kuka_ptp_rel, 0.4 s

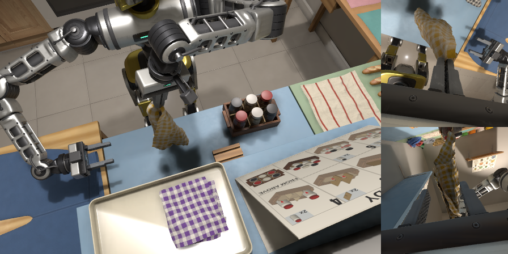R joints 69 76 -97 89 -3 74 -117, 387 -249 1049, 0 100 -9, -100 0 1, 51. L joints 120 14 -81 82 122 -95 86, 387 -34 1288, 0 -25 -97, 18 -95 24, 3. Torso joints 483. Base. Camera 713 -22 1849, -38 7 -92, 28 96 -4

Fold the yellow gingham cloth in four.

L: GRIP(0.0)
